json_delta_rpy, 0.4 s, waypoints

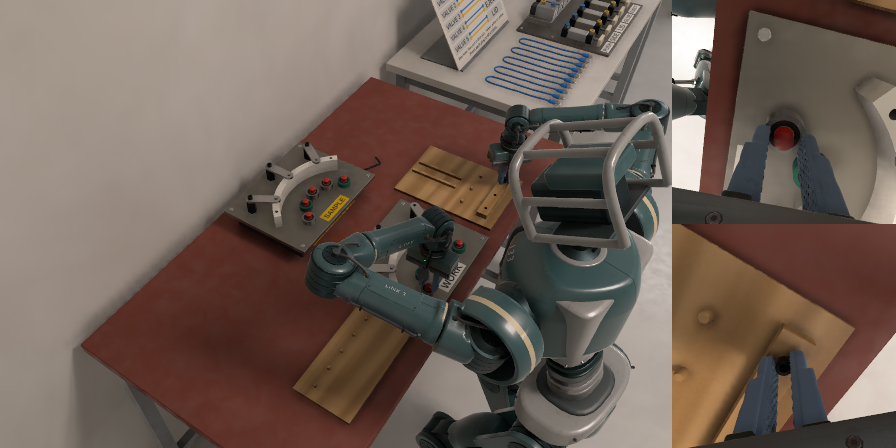R 400 -383 30, 0 0 -100, -58 -82 0, 12. L 305 59 47, 0 1 -100, 98 20 0, 24. Base. Camera -215 813 1239, 51 -45 -74, -69 -72 -3

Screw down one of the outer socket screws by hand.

{"right": {"position": {"x": 16.0, "y": 42.1, "z": 37.8}, "rotation": {"roll": 0.1, "pitch": -0.2, "yaw": 11.5}, "grip": 0.00}, "left": {"position": {"x": 18.5, "y": 9.1, "z": 33.9}, "rotation": {"roll": -0.1, "pitch": -0.1, "yaw": 22.6}}, "base": {"forward": 0.1, "left": 0.0, "turn_left": 0.0}}
